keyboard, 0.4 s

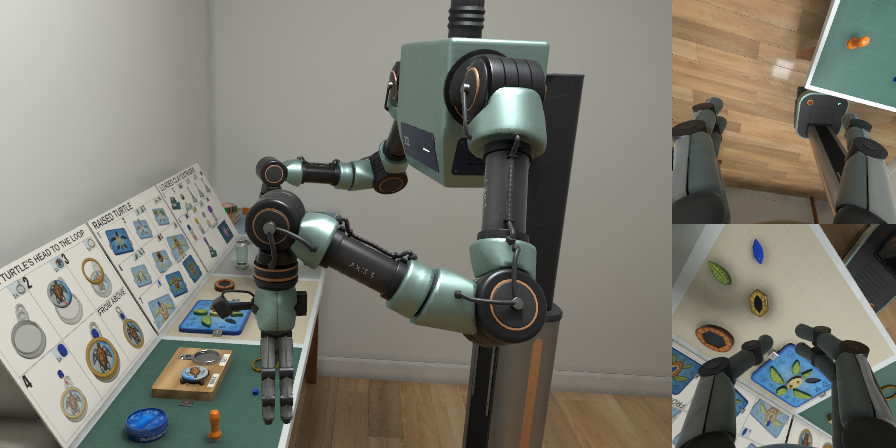R -157 498 1494, 0 100 1, 71 1 -71, 24, tips 0 -21 145, 12 20 147, -12 20 146. L -70 428 740, 0 100 0, -14 0 99, 126, tips 0 75 145, 12 -74 147, -12 -74 147. Base. Camera 615, 1 26 97, 100 -4 0

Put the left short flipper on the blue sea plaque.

R> d13 r6 w18 q11 x1
